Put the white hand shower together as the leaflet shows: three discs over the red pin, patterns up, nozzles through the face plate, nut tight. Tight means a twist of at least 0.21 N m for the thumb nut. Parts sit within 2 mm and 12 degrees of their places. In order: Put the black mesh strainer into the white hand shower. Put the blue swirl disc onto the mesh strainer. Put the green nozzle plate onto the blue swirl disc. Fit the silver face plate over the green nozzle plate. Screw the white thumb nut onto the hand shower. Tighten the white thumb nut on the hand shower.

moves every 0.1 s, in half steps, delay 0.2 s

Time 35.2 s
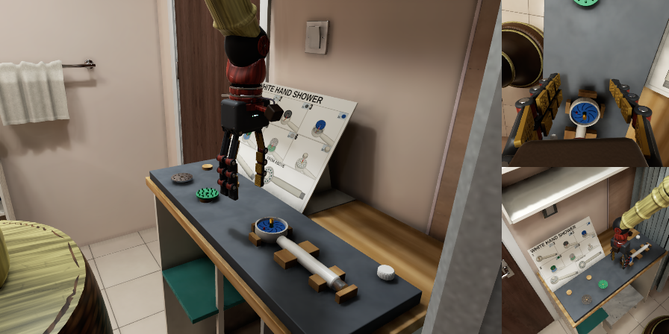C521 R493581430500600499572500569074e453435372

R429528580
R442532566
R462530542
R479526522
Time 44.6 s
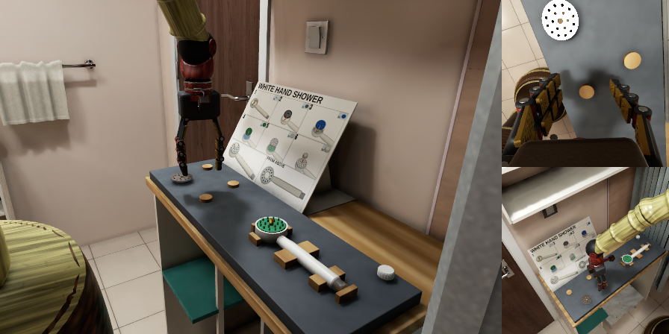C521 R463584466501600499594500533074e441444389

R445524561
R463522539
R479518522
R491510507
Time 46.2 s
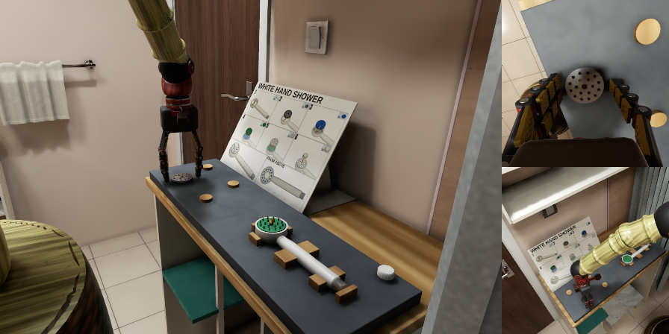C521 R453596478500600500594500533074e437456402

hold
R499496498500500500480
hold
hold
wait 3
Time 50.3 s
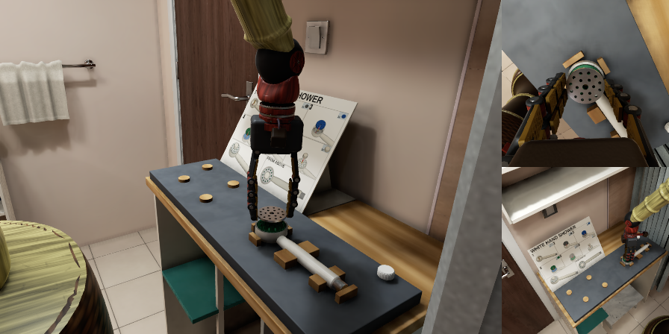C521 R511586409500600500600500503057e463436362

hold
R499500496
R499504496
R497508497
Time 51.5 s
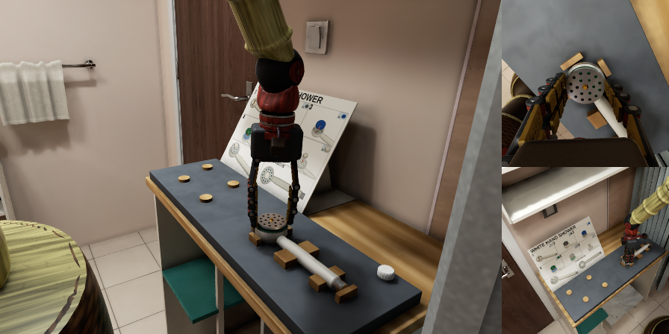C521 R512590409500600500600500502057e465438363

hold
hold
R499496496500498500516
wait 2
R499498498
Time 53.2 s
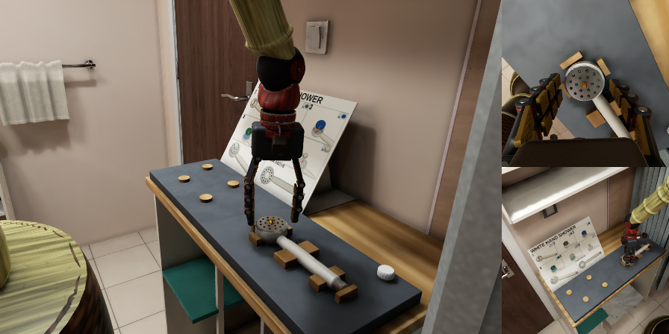C521 R513586408500600500600500503073e464436361

R598474437
R608492432
R608502432
R606514433
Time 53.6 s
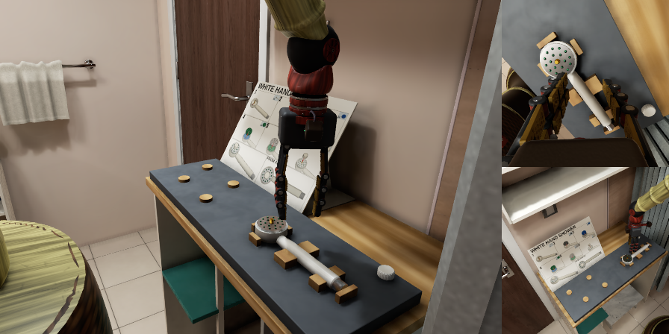C521 R532580396499600501600501503048e472436354

R602520434
R591526439
R573530450499502496500
R547530468
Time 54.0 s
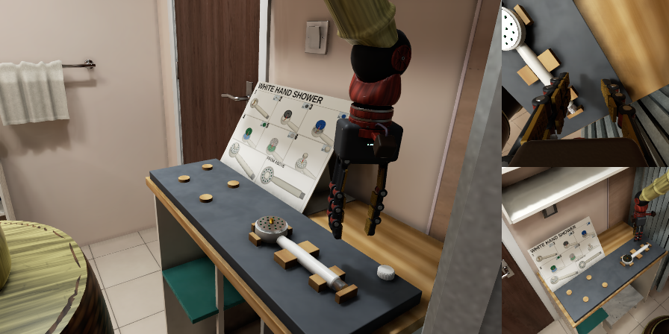C521 R551583385499600501600501503048e484442350

R526524482
R509512493
R501504498
hold
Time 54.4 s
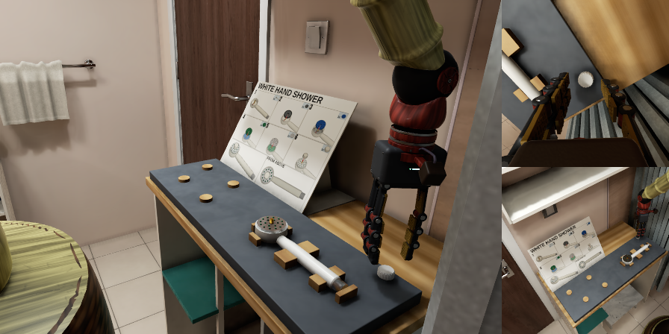C521 R560589379500600500600500502048e490447349

hold
hold
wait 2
R496496501
R494496502
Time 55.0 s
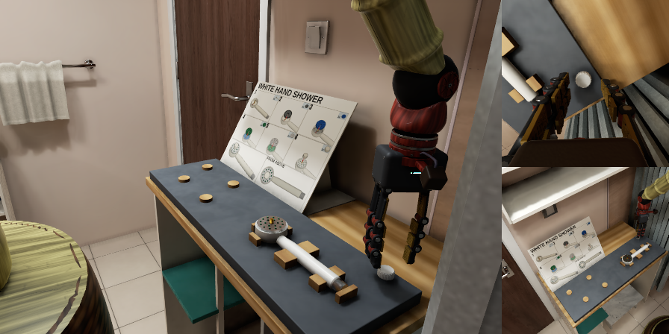C521 R560589379500600500600500502048e490447349

hold
hold
hold
R499502498
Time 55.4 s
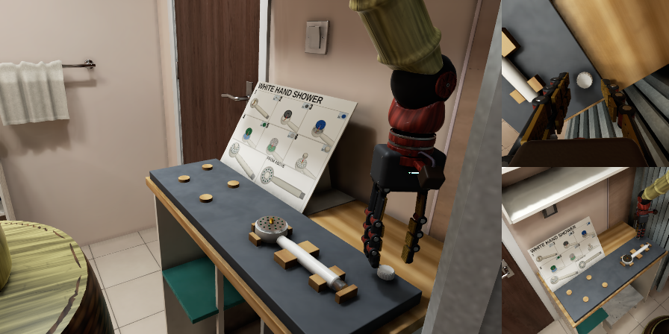C521 R560589379500600500600500502048e490447349

R498510499
R498518499
R496522499
R498522499
R498518499500500500500
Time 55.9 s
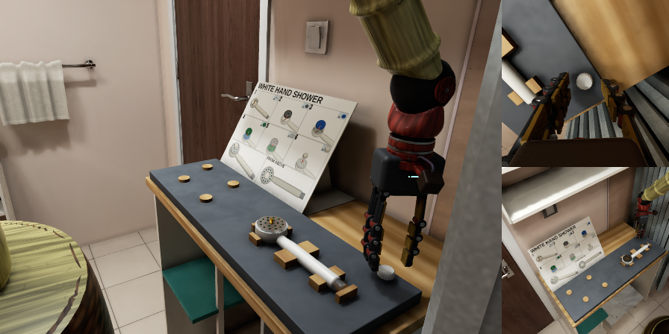C521 R560592379500600500600500502048e491449350

R499510498
R498504499
R498500499
hold
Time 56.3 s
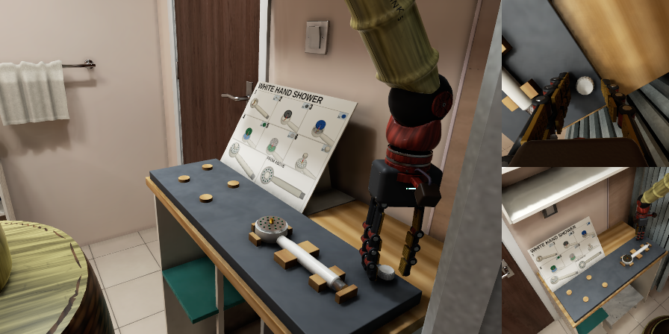C521 R560596379500600500600500502048e493451350

hold
R498498499500500500475
hold
hold
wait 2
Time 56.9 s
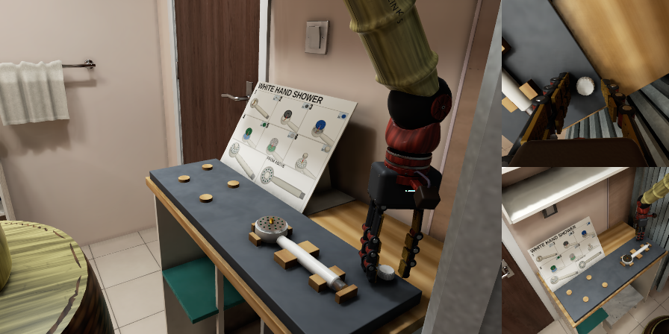C521 R560596379500600500600500502047e493451350

hold
hold
hold
hold
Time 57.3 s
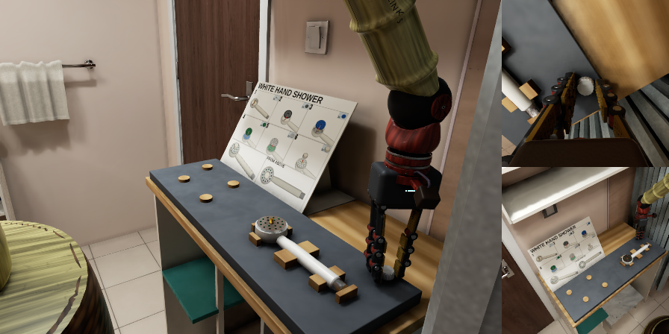C521 R560596379500600500600500502026e493451350

hold
R500496500500500500495
hold
hold
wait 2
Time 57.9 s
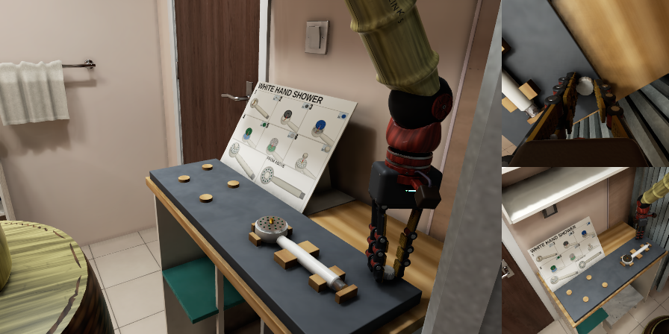C521 R560596379500600500600500502026e493451350

hold
R496486499500492500500
R492474502500480500500
R480460510500464500500
R466452520500452500500
R449450531500440500500
R438452538501430502500
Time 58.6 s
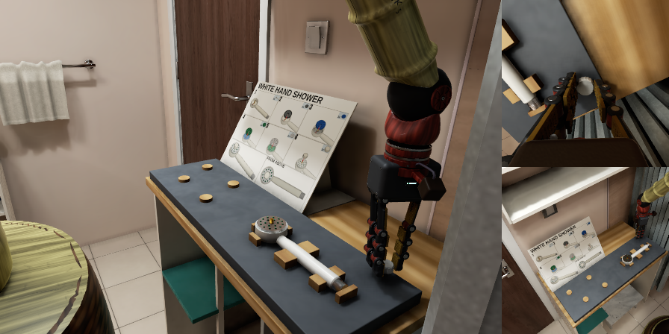C521 R556590381500600500597500524026e488446350

R429462543501426502500
R425468544501426502500
R423476545501426502500
R424480547501426502500
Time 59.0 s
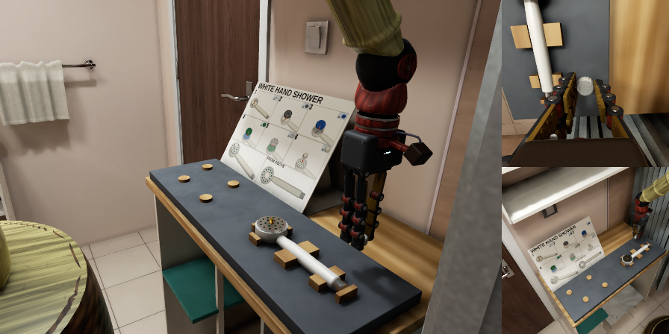C521 R545583388500600500578500563026e478439352

R424486547501426502500
R423488545501426502500
R423494545501426504500
R425498544503428503500
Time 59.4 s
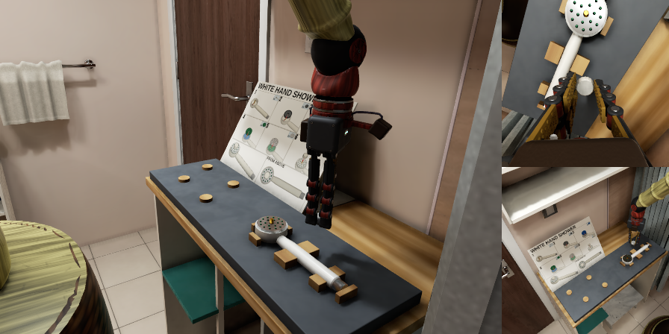C521 R530580398501600499536501593026e469435356

R432506540502434501500
R445510532502444501500
R464514521501460502500
R479516508501474502500
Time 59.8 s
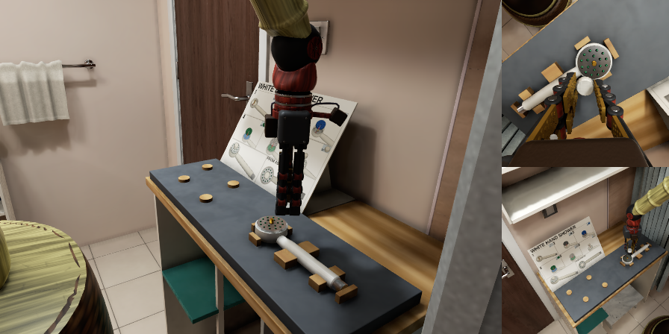C521 R515580407501600500488501599026e462434359

R494510500
R497502497502496499500
hold
hold
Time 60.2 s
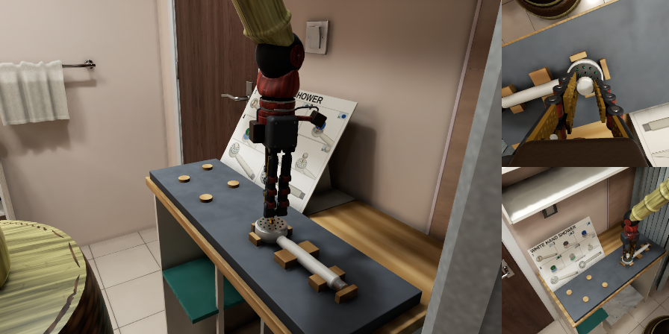C521 R511584409500600499473500596026e462435361

hold
hold
hold
R503498497
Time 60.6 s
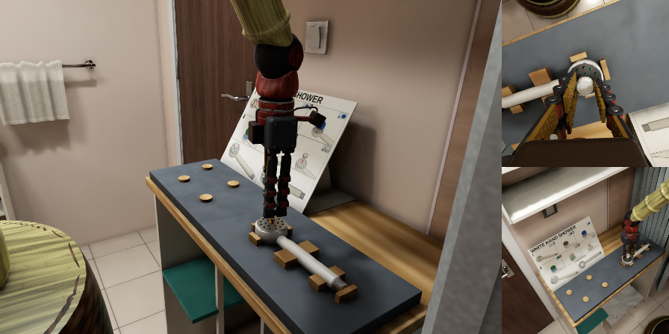C521 R511584409500600500472500596026e462435361

hold
R501496496
hold
hold
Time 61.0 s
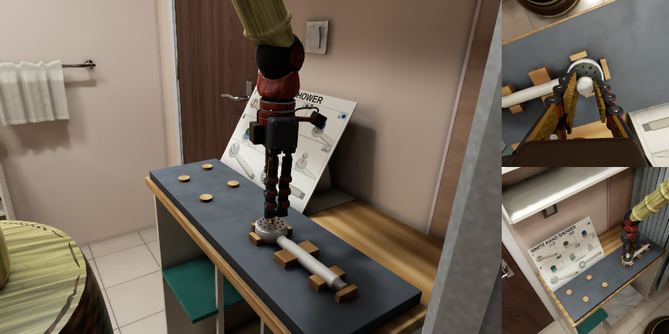C521 R512584409500600500472500596026e463435361

hold
R499500498
R499504498501500502500
R497508497
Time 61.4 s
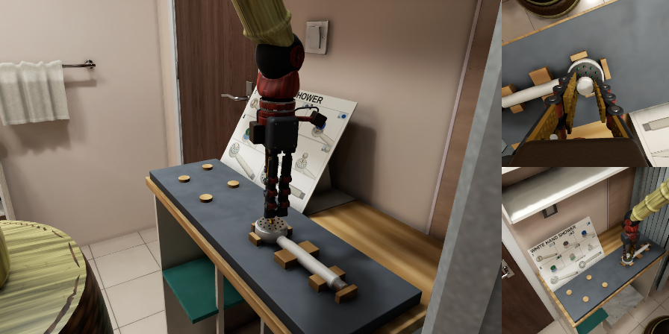C521 R512584409500600500472500596026e462435361

R499508496
R499506496
R499504498
R499504498
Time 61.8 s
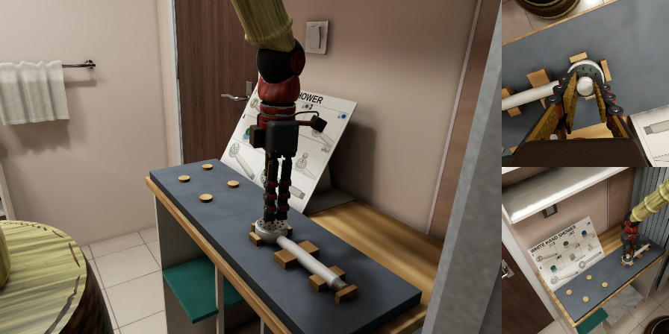C521 R512586409499600500472500596026e464436362

hold
R499500496
hold
hold
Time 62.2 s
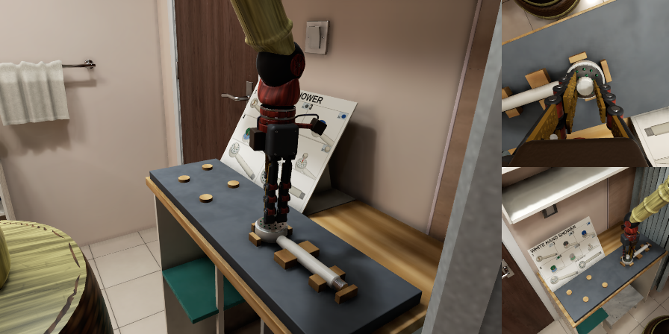C521 R512587409499600500472500596026e464437362

hold
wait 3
R499498496498518501500
R499498496498542501500
R499498496498576499500
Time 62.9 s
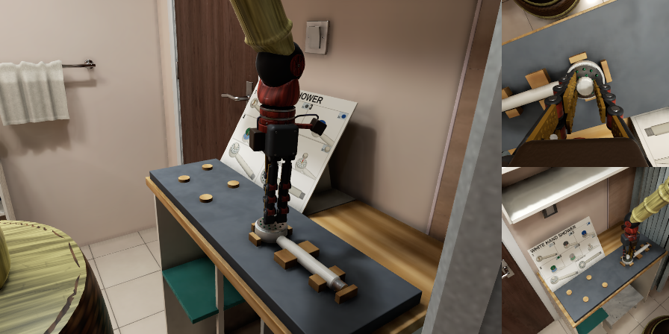C521 R511587409499600500473500596026e464437362

R499498496499602498500
R499498496499614498500
R499498496500618500500
R499498498498618501500
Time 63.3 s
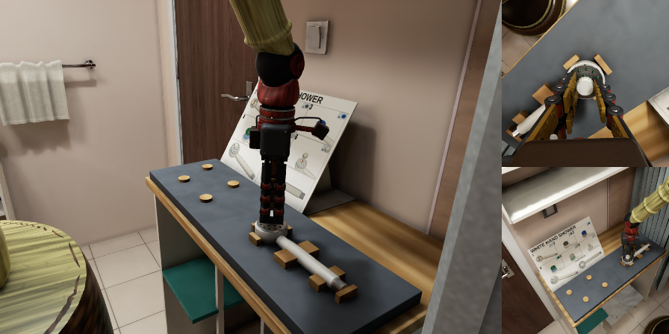C521 R511587409500600500529500596026e464436362

R499498498498618501500
R498498499499618498500
R498498499499618498500
R499498498500618500500
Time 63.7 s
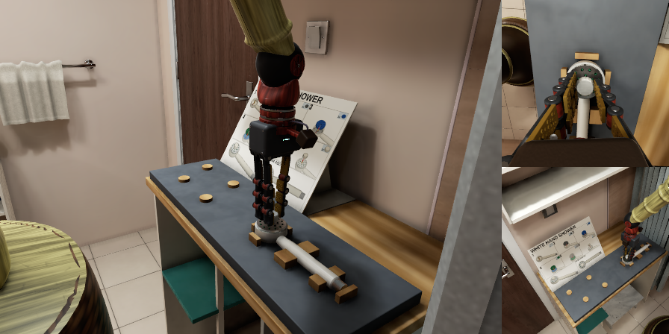C521 R512587409500600500590500544026e464437362

R499498498500618500500
R499498498500618500500
R499498498499618498500
R499498498499618498500
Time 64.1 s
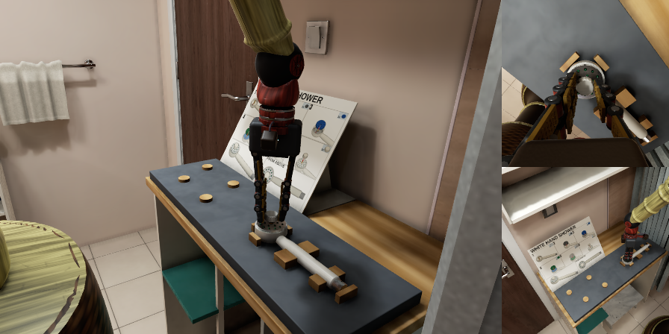C521 R511587409500600500589500455026e464437362

R499498498499618498500
R499498498499618498500
R499498498499618498500
R499498498499618498500
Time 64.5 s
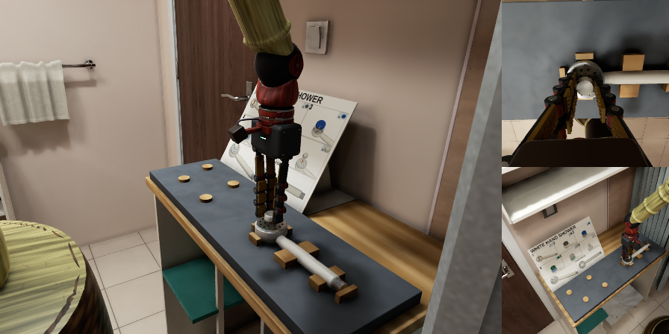C521 R511587409500600500538500407026e464437362

R499498498499618498500
R499498498499618498500
R499498498501618498500
R499498496501618498500
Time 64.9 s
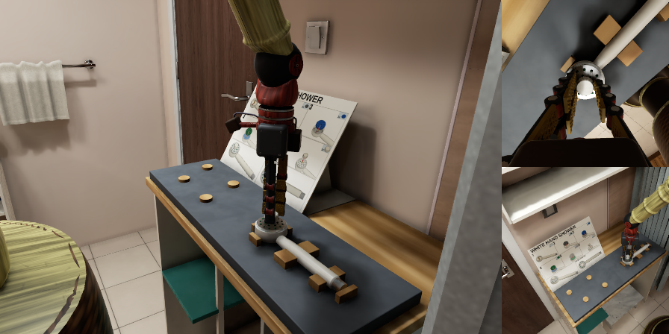C521 R511587409500600499449499414026e464437363

R499498498499618498500
R501498498500618500500
R501498498500614500500
R501498498499594498500
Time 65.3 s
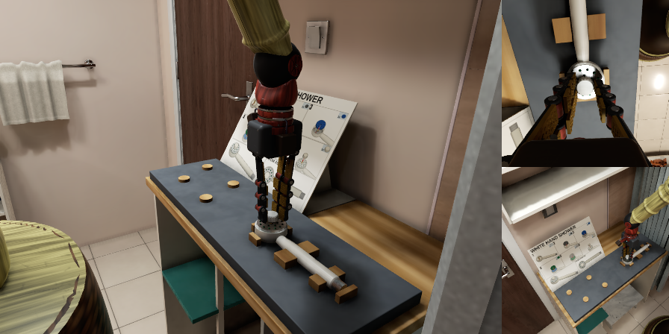C521 R511587409500600499405500469026e464437363

R499498496499570498500
R499498496499540498500
hold
R499498496500502500500
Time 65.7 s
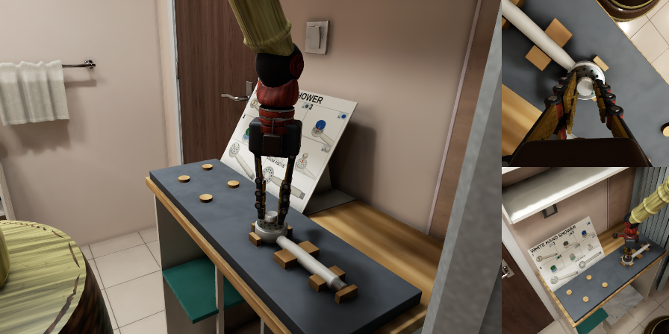C521 R511587409500600499404500528026e464437362

hold
hold
R499498496500498500510
R499498496500498500509
R499498496500492500500
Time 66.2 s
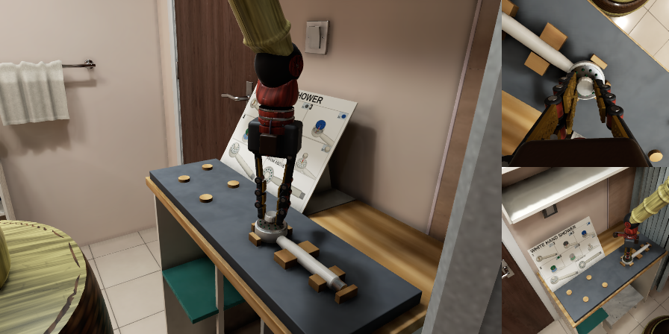C521 R511587409500600499405500531026e464437362

R499498496500480500500
R501496498500442500500
R501496498502406501500
R499496498502384501500
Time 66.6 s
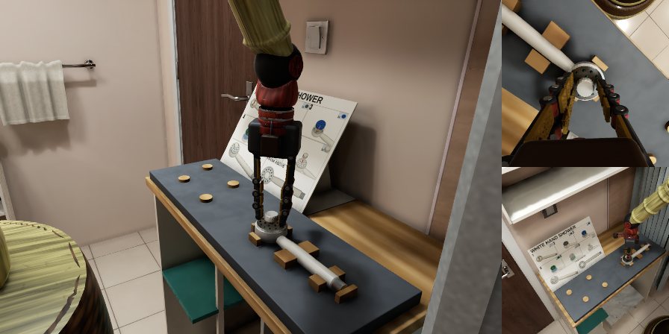C521 R511587409500600499401500514035e464437362

R499496498500380500500
R499496498500380500500
R499496498500380500500
R499496498501380502500
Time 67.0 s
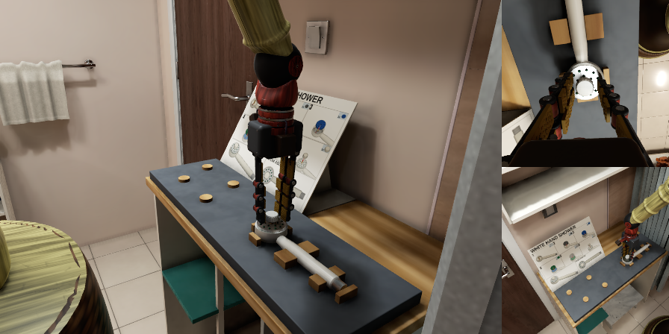C521 R511587409501600499429500429035e463437362

R499496498501380502500
R501498498502380501500
R501498496502380501500
R499496496500380500500
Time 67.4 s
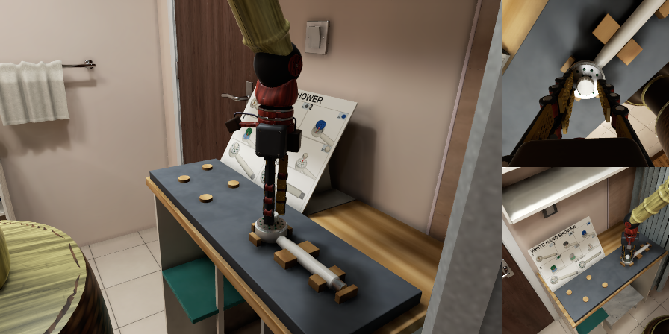C521 R511587409500600500495500400035e464437362

R499496498500380500500
R499496498500380500500
R499498498501380502500
R499496496501380502500
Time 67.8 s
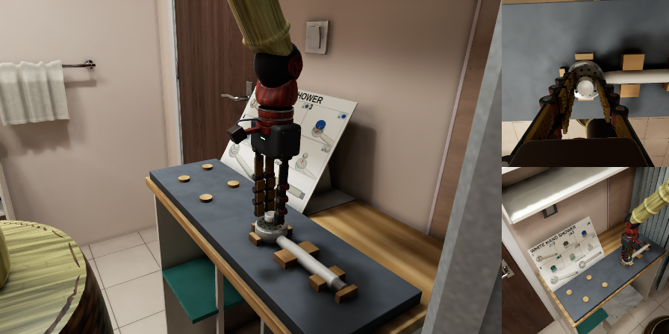C521 R511587409500600500578500437035e464437362

R499498496502380501500
R499496496502380499500
R499498498502380499500
R499496498500380500500
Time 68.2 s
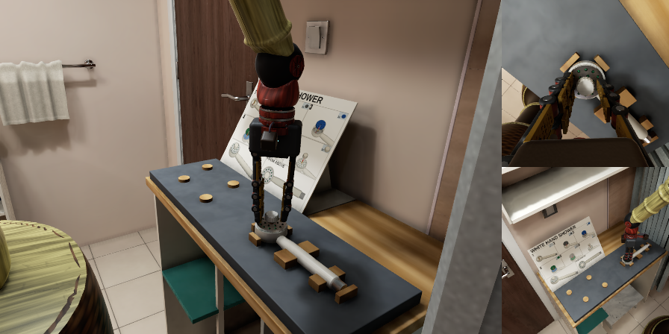C521 R511587409500600501600500505035e464437362

R499498498500380500500
R499496498500380500500
R499496498501380502500
R499496496501382502500
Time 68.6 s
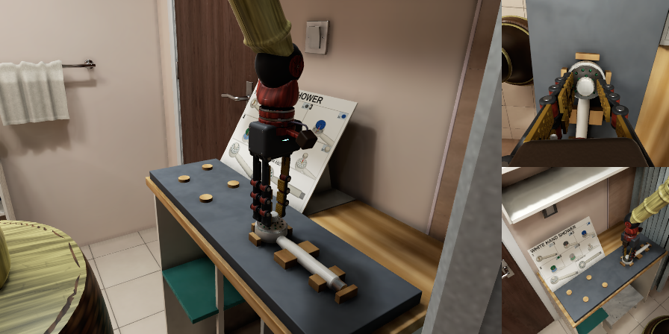C521 R511587409500600500563500578035e464437362

R499498496502384501500
R499498496502404499500
R499496498502428499500
R499496498500460500500
